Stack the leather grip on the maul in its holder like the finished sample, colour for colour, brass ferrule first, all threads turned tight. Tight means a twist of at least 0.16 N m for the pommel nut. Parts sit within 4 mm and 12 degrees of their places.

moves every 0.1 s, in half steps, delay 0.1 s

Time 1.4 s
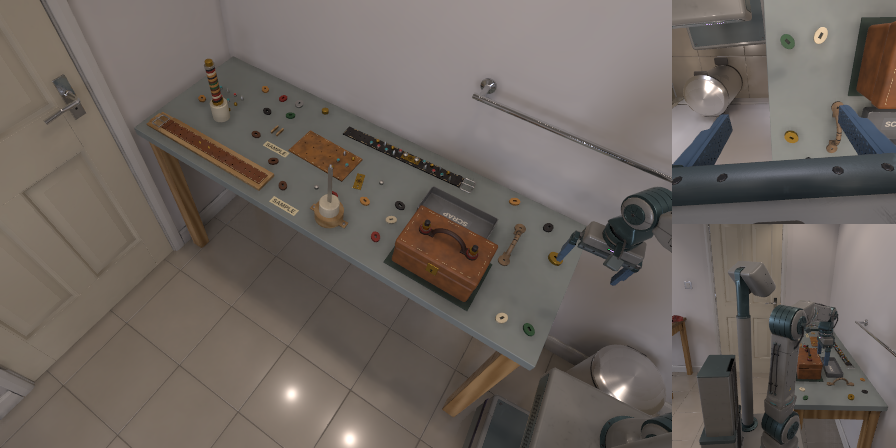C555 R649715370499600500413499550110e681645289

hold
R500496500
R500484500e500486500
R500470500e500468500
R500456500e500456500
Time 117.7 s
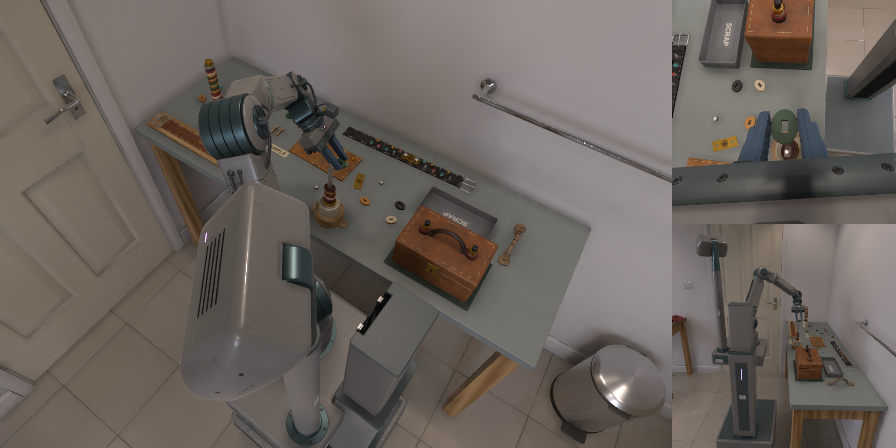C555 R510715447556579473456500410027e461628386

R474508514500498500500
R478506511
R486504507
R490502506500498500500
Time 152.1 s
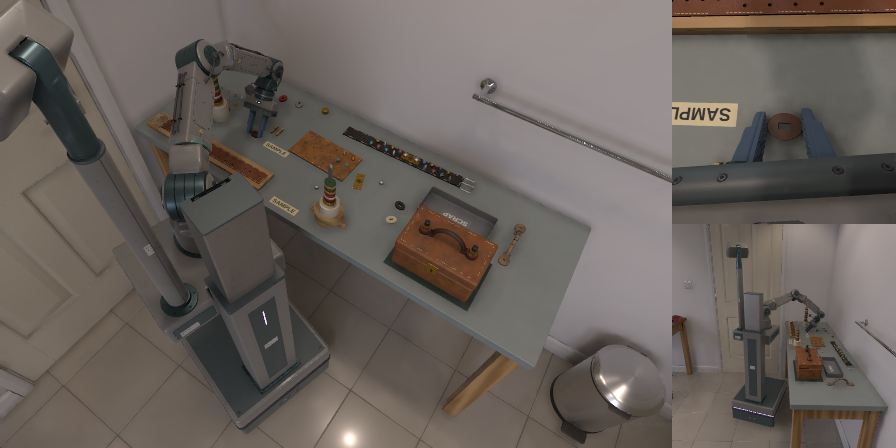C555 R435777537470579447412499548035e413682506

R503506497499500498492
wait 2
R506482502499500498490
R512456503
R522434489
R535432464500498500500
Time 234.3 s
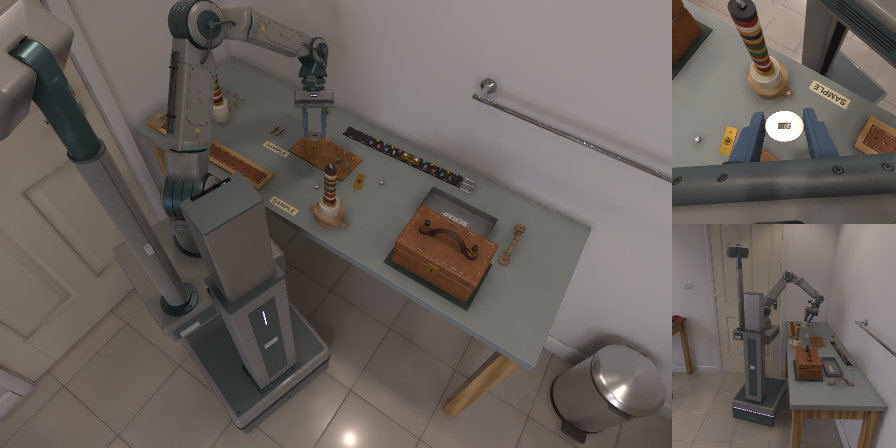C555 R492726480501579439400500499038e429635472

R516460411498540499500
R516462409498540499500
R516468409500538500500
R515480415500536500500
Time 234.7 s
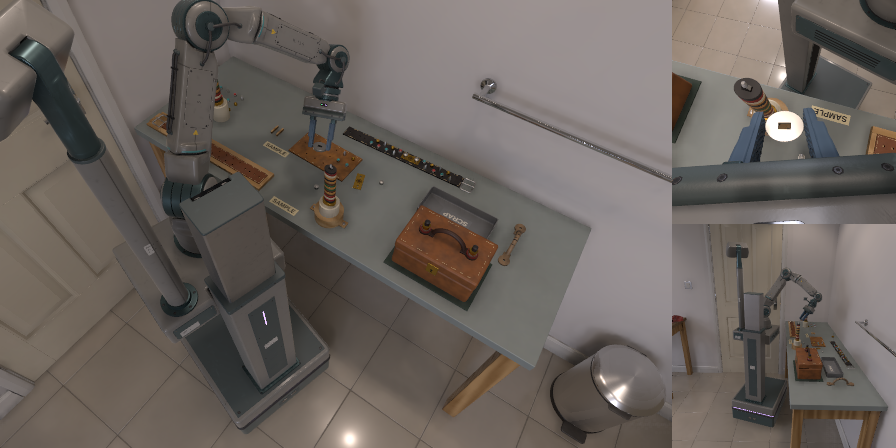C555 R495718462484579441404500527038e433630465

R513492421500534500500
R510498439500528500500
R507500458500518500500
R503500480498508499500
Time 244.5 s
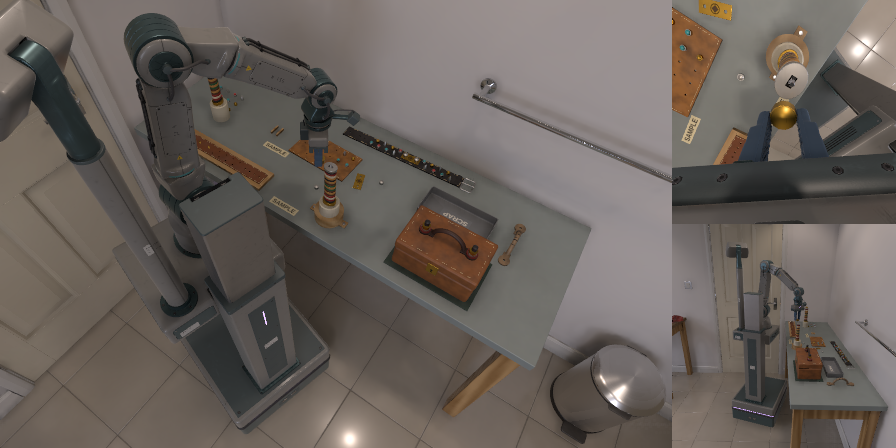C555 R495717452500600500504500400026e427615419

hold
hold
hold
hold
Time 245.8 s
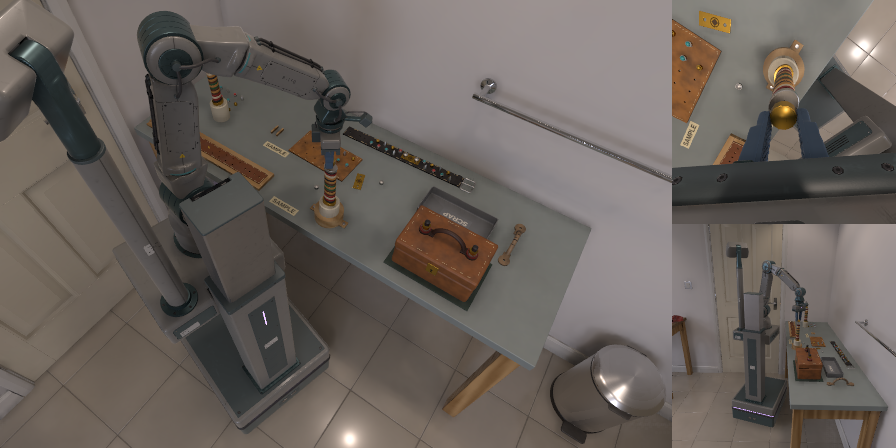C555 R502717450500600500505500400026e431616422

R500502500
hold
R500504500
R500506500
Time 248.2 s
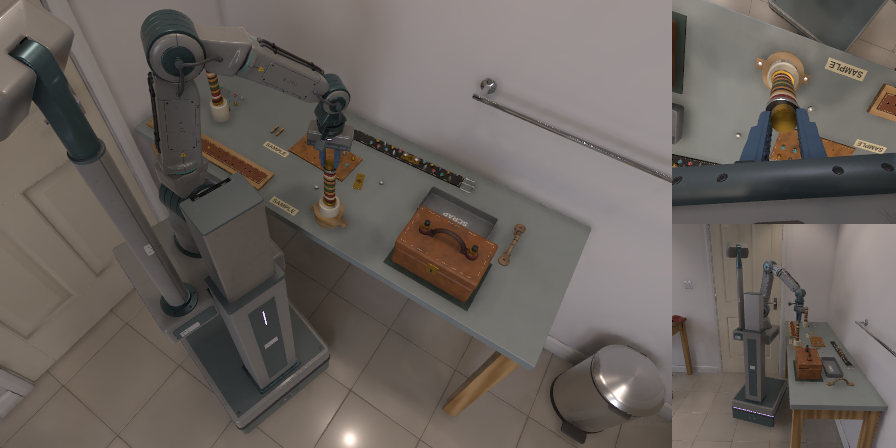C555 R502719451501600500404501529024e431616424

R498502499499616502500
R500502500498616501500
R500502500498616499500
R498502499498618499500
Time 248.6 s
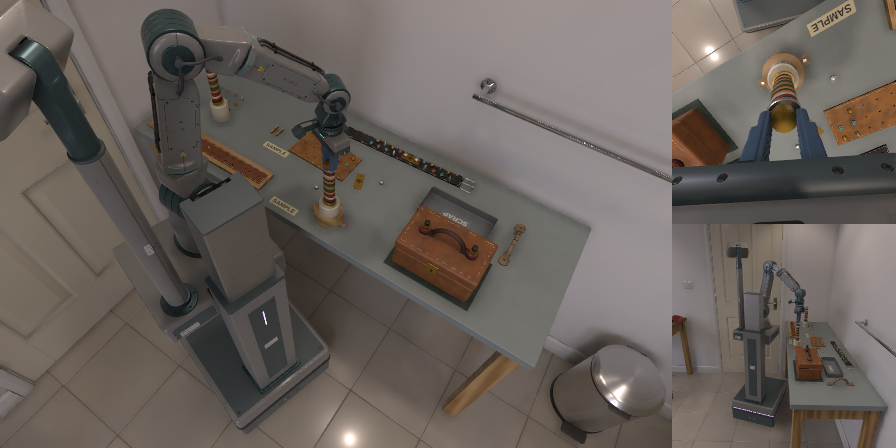C555 R503719451500600500455500589024e431616424

R498500499500616500500
R498500499500616500500
R498500499498616499500
R498500499498616499500
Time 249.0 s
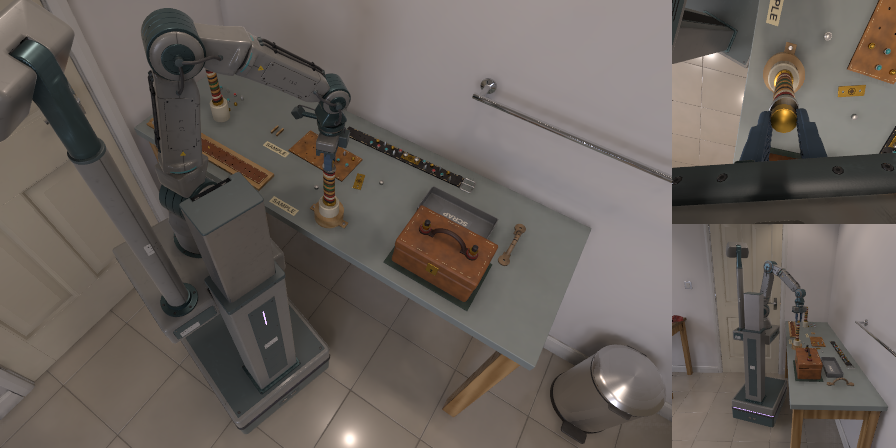C555 R503719451500600500535500594024e431616425

R500500500500614500500
R500500500500614500500
R498500499500616500500
R498500499500616500500
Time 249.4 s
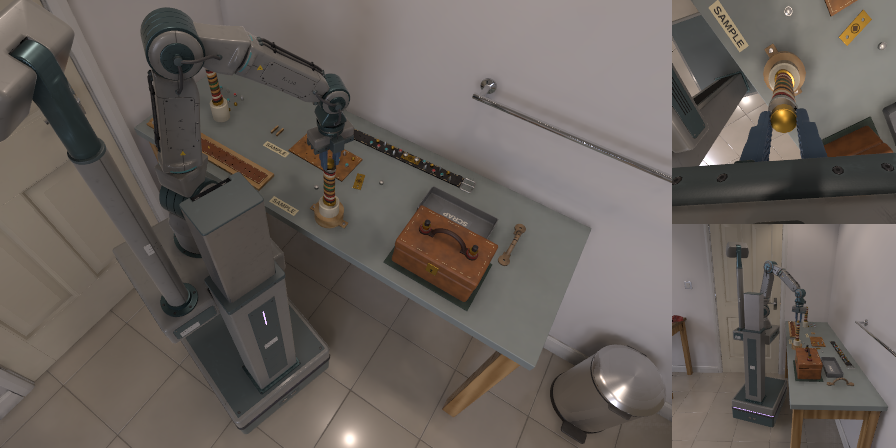C555 R503719451501600500592499539024e431616425

R498500499499614502500
R500500500499614502500e504500501
R499500502500616500500
R498500499500608500500
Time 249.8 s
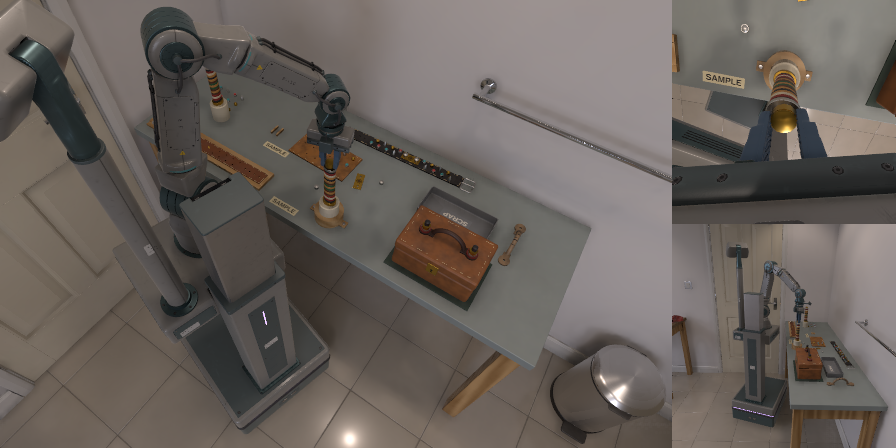C555 R503719451501600500592500460024e431616426

R498500499500570500500
hold
hold
R500500500499500502500
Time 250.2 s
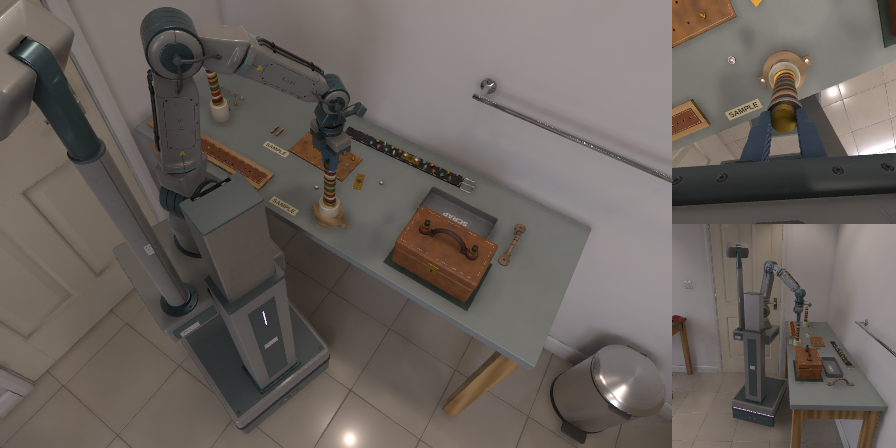C555 R502720450501600500560500420024e430616425

hold
hold
R502500501500500500511
R504502501500492500500
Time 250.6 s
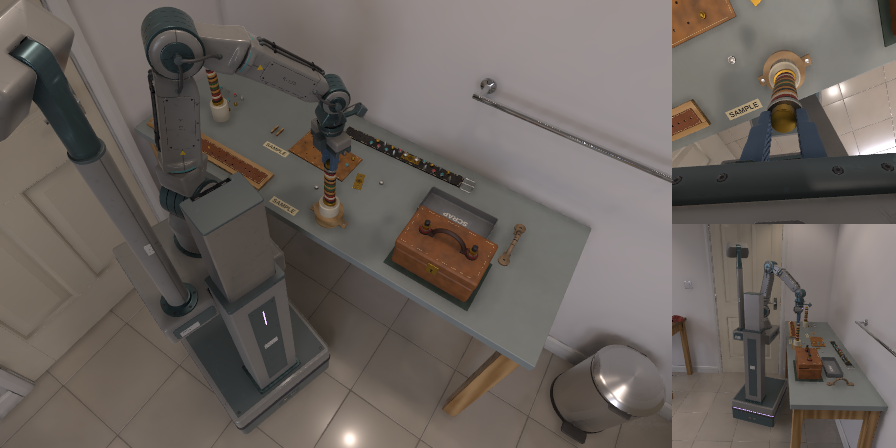C555 R503720450500600500560500420024e431616426

R504502501499456502500
R502500501499416502500
R500500500500394500500
R500500500500390500500
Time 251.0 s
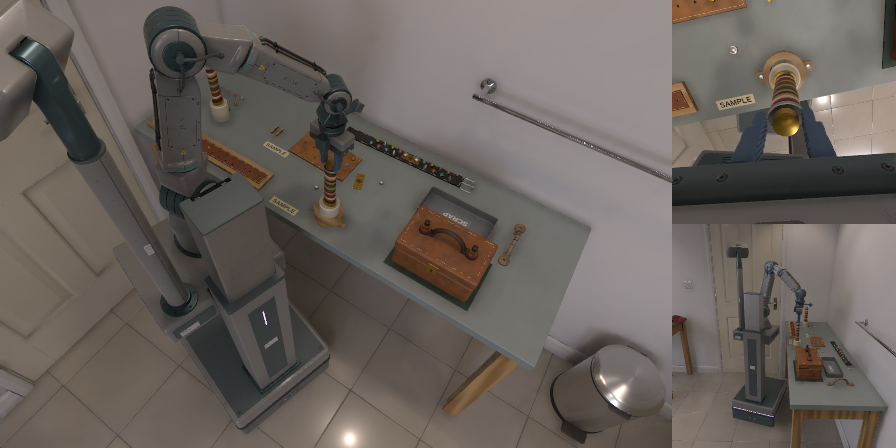C555 R503720451500600500580500440035e431616427

R500500500499390502500
R500500500499390502500
R500500500500390500500
R500500500500390500500
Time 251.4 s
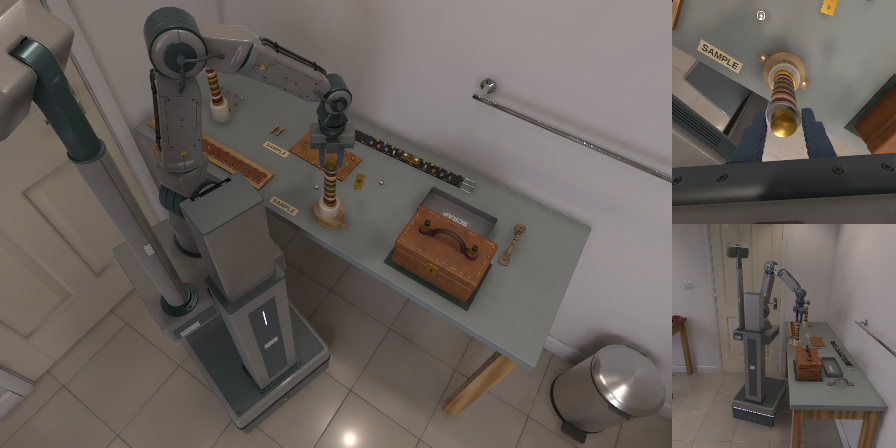C555 R503720451500600500599500514035e432616426

R500500500499388502500
R500500500499388502500
R500500500501390502500
R500500500501390502500
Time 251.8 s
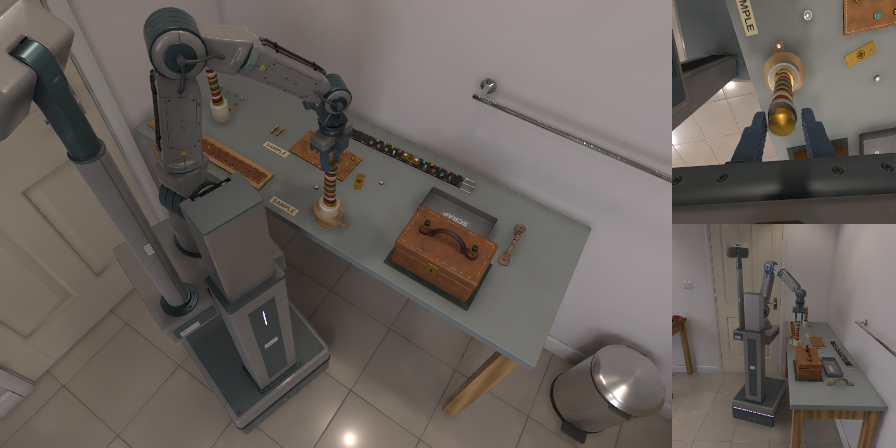C555 R503720451500600500560500580035e432616426

R500500500500390500500
R500500500500390500500
R500500500499388502500
R500500500499388502500
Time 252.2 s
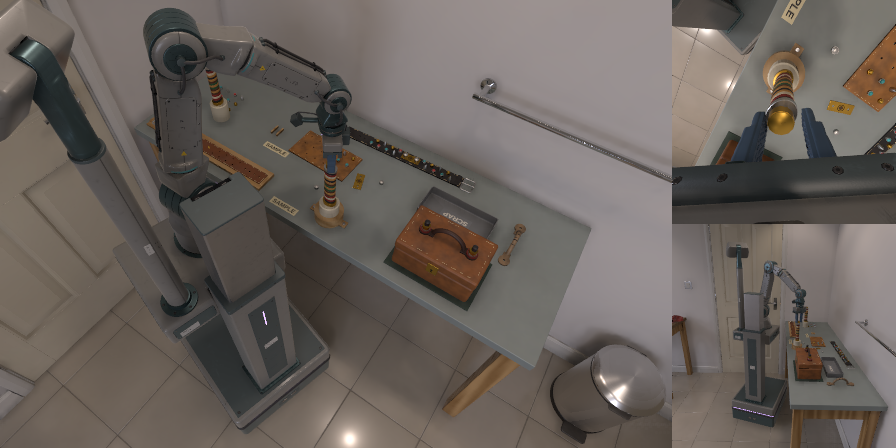C555 R503720451500600500486500599035e432616425

R500500500499390502500
R498500499502390501500
R500500500502390501500
R500500500500388500500
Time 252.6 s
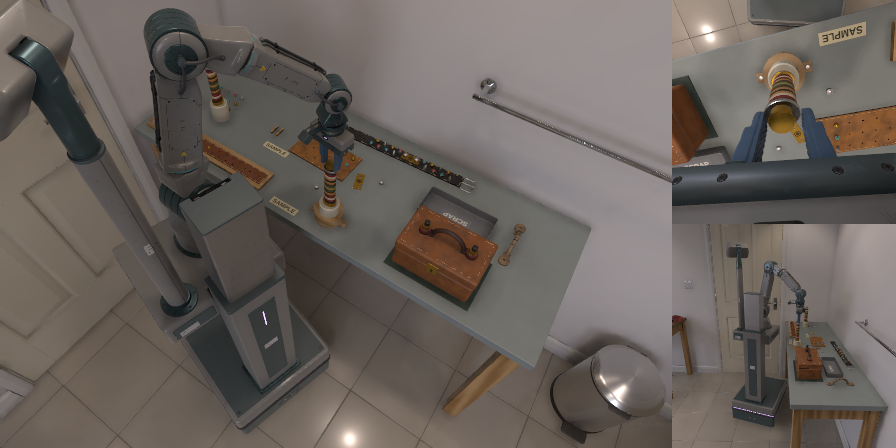C555 R503720451500600500420500560035e432616425

R500500500500388500500
R500500500499390502500
R500500500499390502500
R502500501500390500500
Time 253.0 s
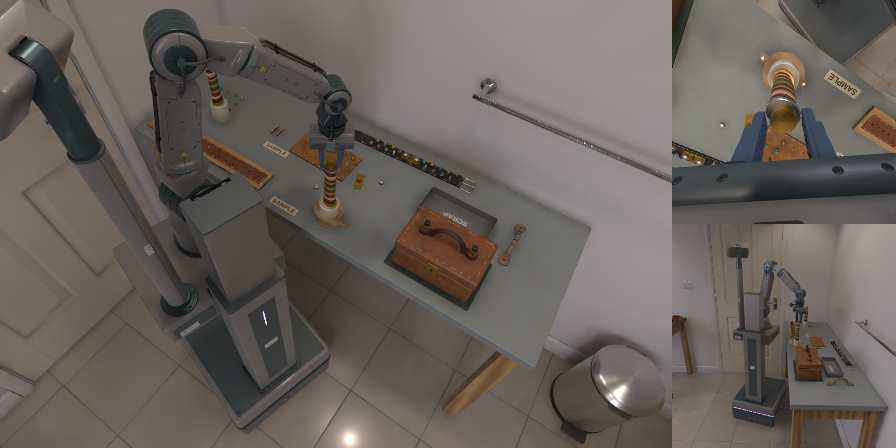C555 R503720451500600500401500486035e432616424

R500500500500390500500
R500500500500388500500
R499500502499388502500
R500500500501396502500
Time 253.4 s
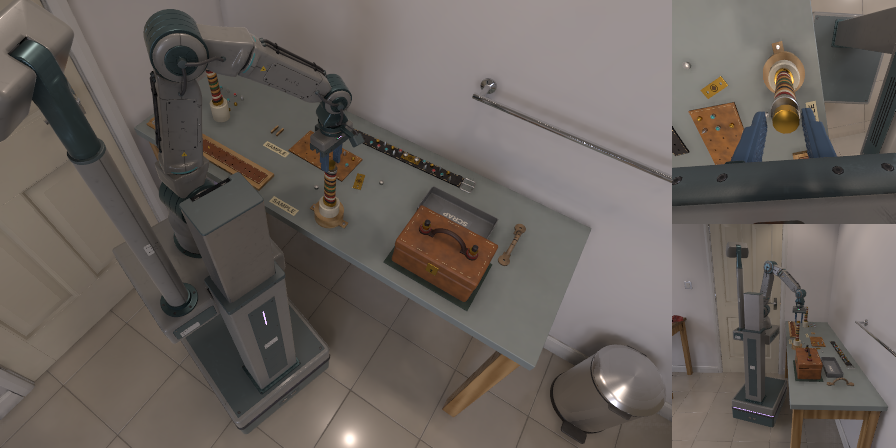C555 R503720451500600500440500420035e432616424

R500500500502434501500
R500500500500474500500
hold
R500500500500500500479
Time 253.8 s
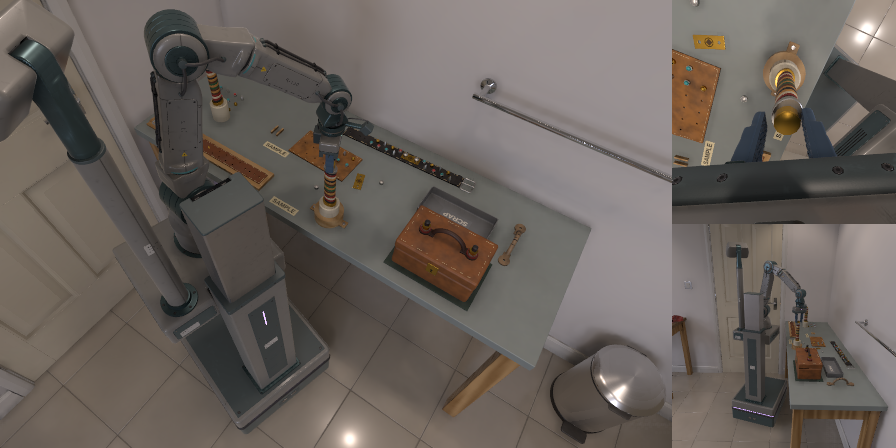C555 R503720451500600500485500401035e433616424

hold
hold
hold
hold
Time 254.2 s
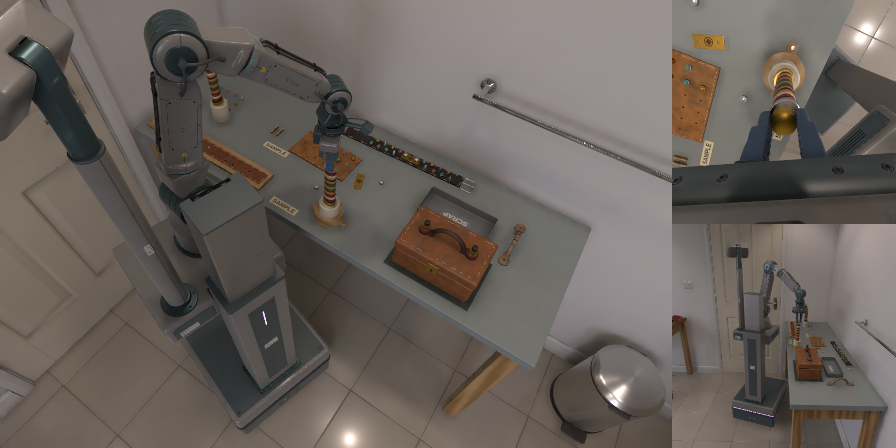C555 R503720451500600500485500401024e433616424

hold
R500502500500514500500
R500504500500534500500
R500504500500568500500
R499504502498598499500
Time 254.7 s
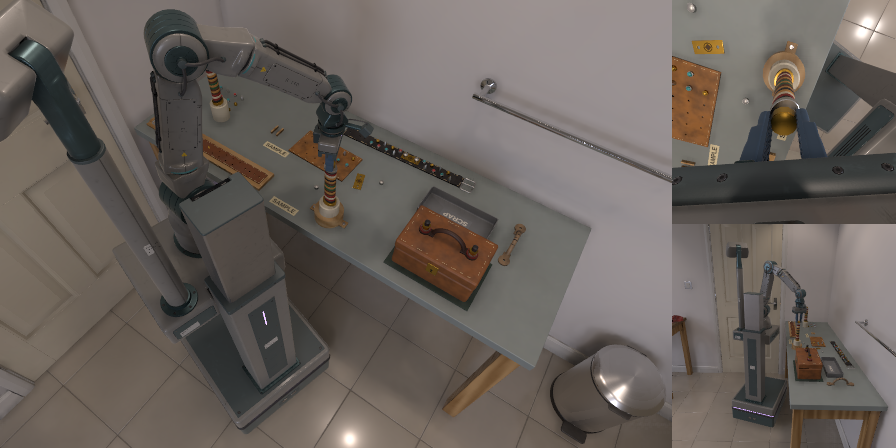C555 R503720450500600500475500403024e433616424

R499504502498614499500
R499504502498618499500
R500504500500618500500
R500504500500618500500
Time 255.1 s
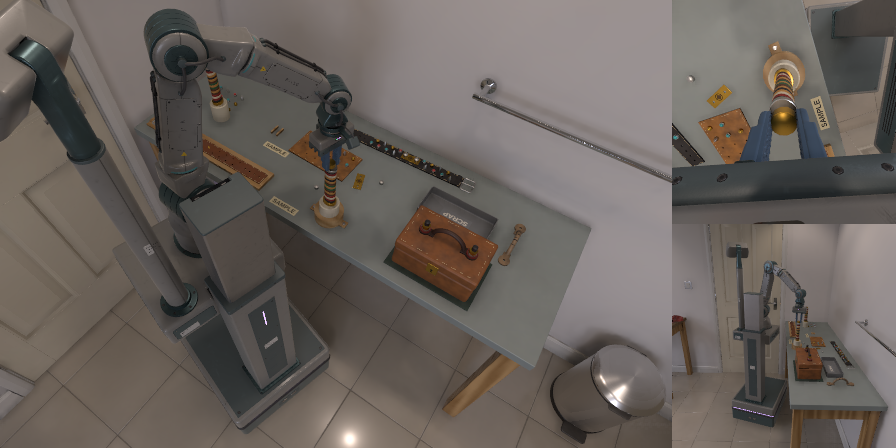C555 R503720451500600500416500445024e432616425

R500504500498618499500
R499504502498618499500e502500499
R499504502500618500500
R500504500500618500500
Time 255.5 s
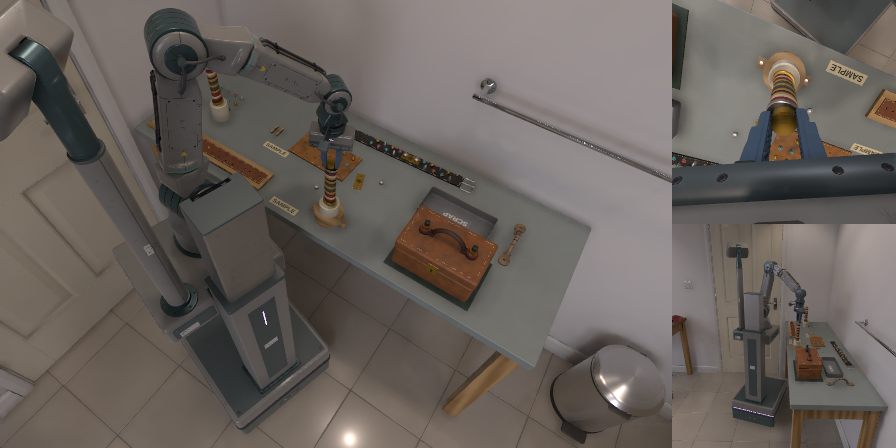C555 R503720451500600500403500524024e432616425

R498504499500618500500
R498504501500618500500
R500504500500618500500
R499504502500618500500
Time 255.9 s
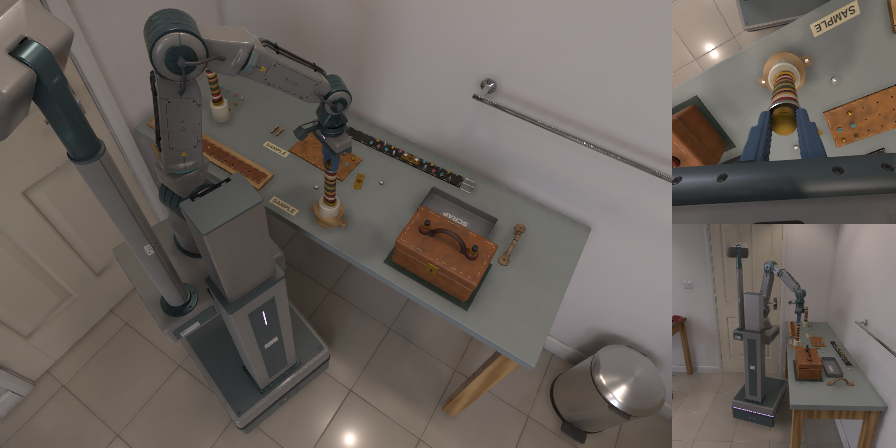C555 R503720450500600500452500588024e432616425

R499502502500620500500
R499502502500620500500
R499502502500618500500
R499502502501618498500
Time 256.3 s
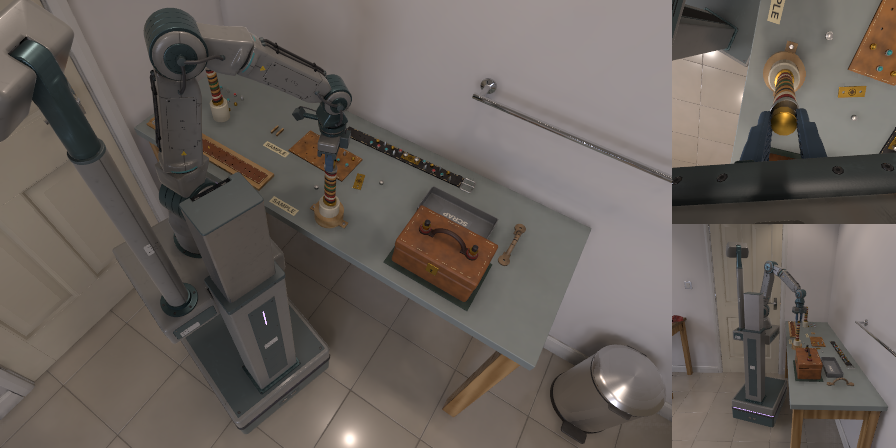C555 R503720450500600500533500594024e432616426

R499502502501618498500
R500502500501618498500
R500502500500616500500
R500502500500616500500
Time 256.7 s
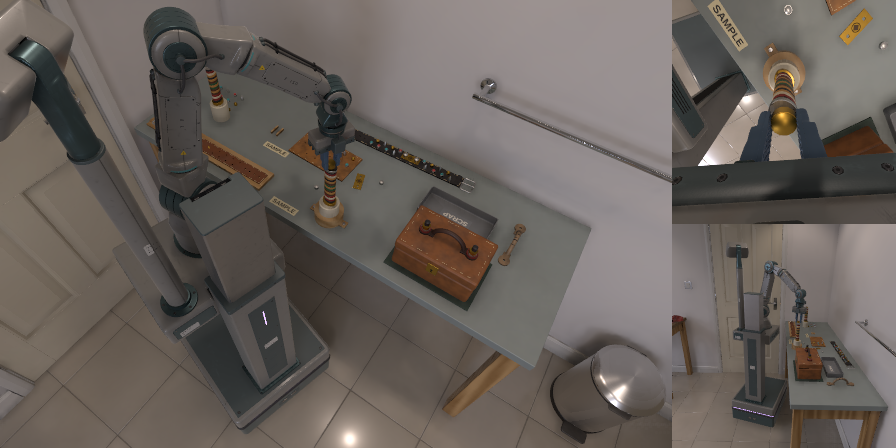C555 R503720451500600500592500539024e432616427

R499502502501616498500
R499502502501618498500
R499502502501618498500e502500501
R500502500500610500500
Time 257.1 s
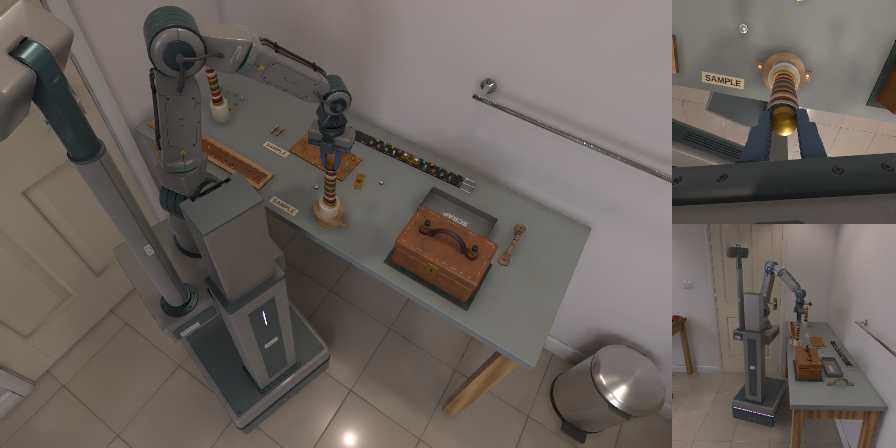C555 R503720451500600500591500459024e431616428

R500502500500570500500
R499502502500528500500
hold
hold
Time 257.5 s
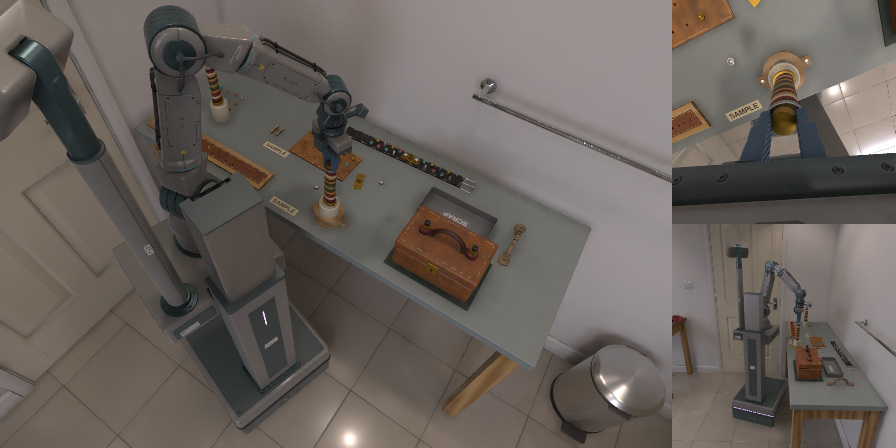C555 R503720451500600500558500419024e431616428

R500500500500500500511
R500498500500492500500
R500498500500456500500
R500498500500416500500
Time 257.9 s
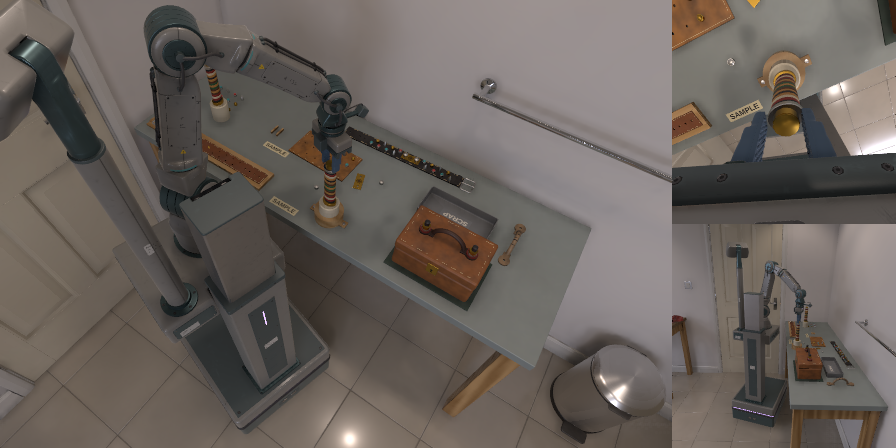C555 R503720451500600500559500419035e431616428

R500500500500394500500
R500500500499388502500
R500500500499388502500
R500500500499390502500
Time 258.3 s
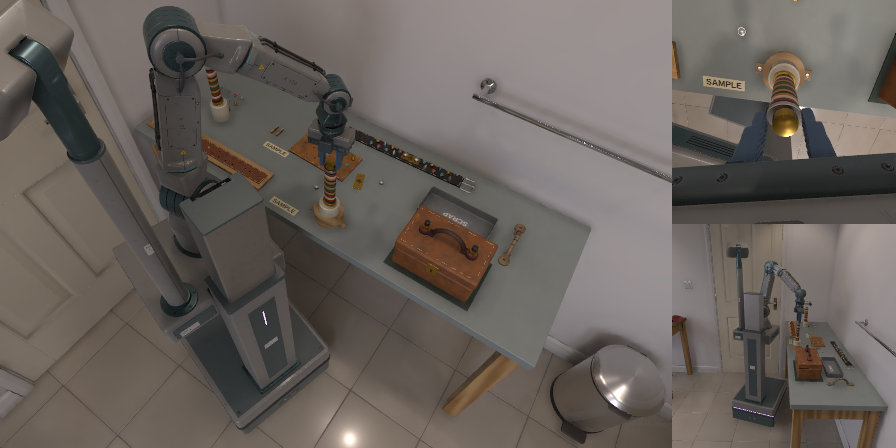C555 R503720451500600500596500473035e431616427

R500500500502390501500
R500500500501390502500
R500500500499390502500
R500500500500388500500
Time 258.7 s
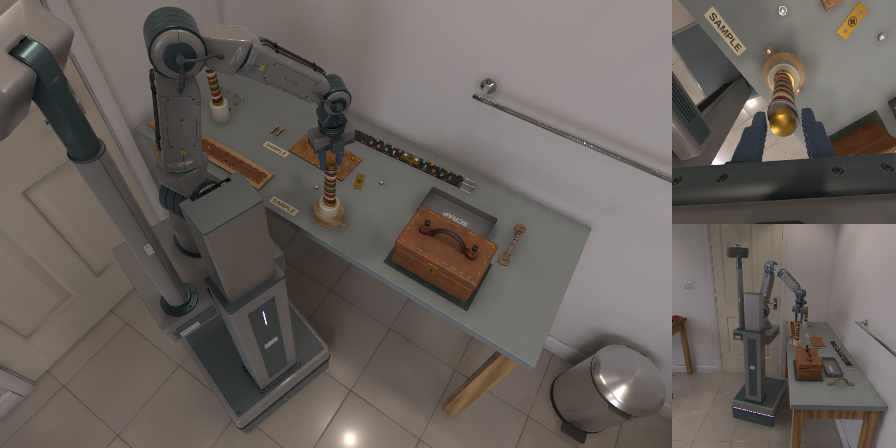C555 R503720451500600500587500549035e432616426

R500500500500388500500
R500500500499390502500
R502500501499390502500
R500500500501390502500
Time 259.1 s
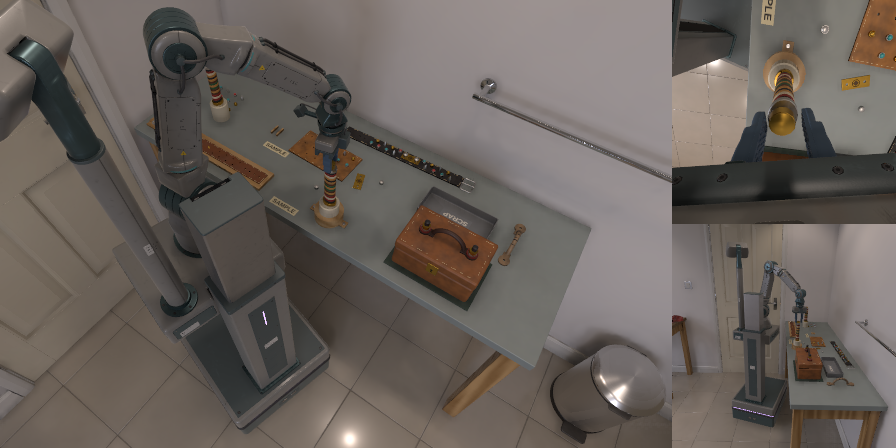C555 R503720451500600500527500596035e432616426

R500500500502390501500
R500500500500388500500
R500500500500388500500
R500500500499390502500
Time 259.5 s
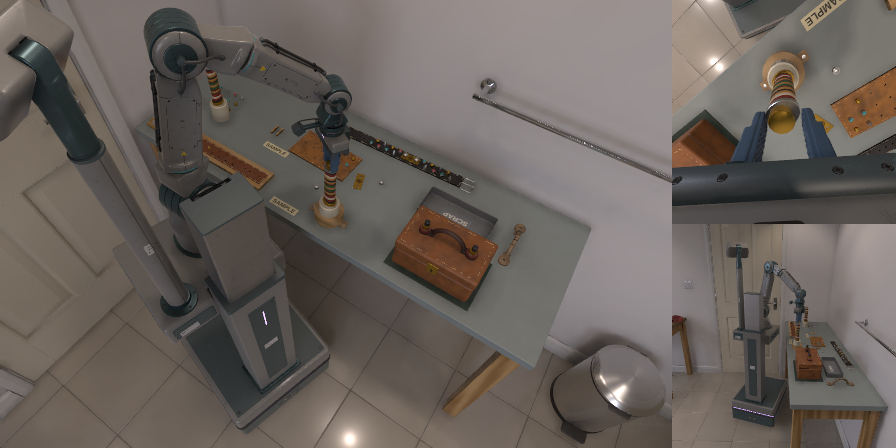C555 R503720451500600500451500587035e432616425

R500500500499390502500
R500500500500390500500
R500500500500388500500
R498500499499388502500
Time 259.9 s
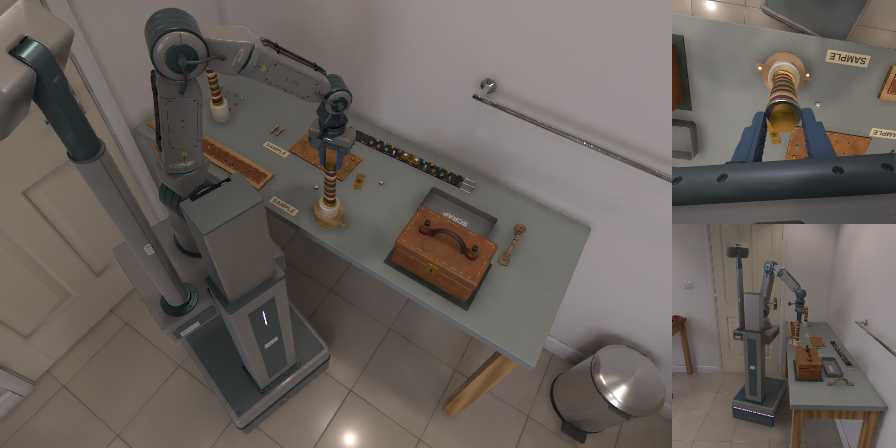C555 R503720451500600500404500527035e432616425

R500500500499390502500
R500500500500390500500
R500500500502390501500
R500500500501390502500
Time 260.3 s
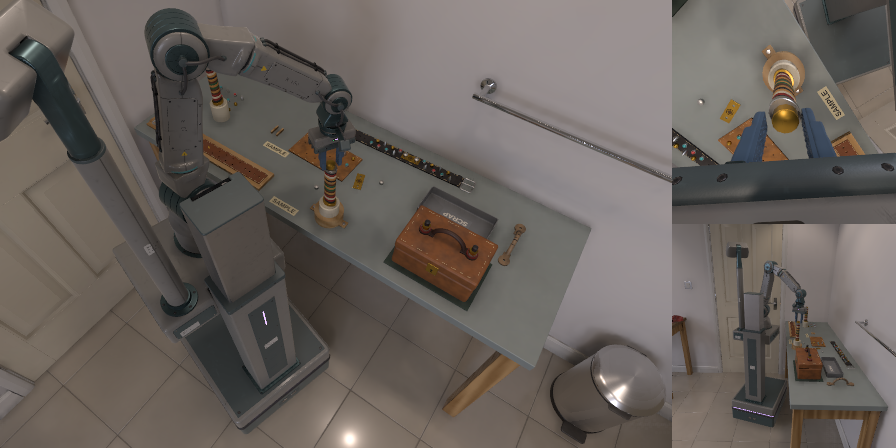C555 R503720451500600500413500451035e432616425

R502500501499388502500
R500500500500396500500
R498500499500432500500
hold
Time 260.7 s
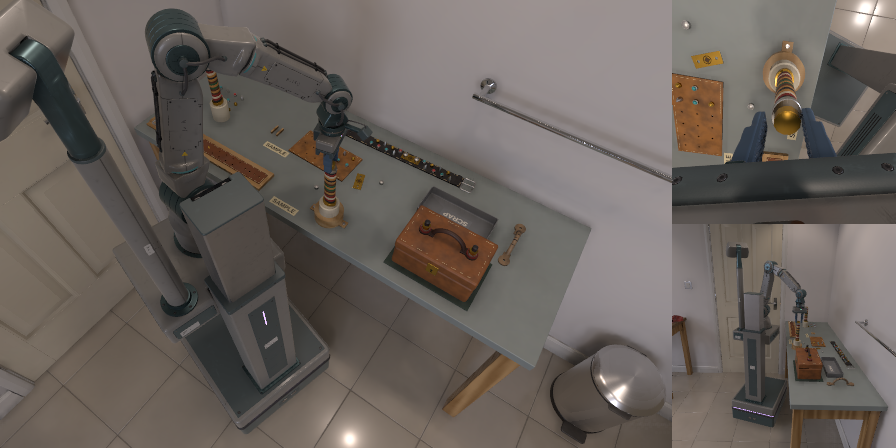C555 R503720451500600500472500404035e433616424

hold
R500500500500500500479
hold
hold
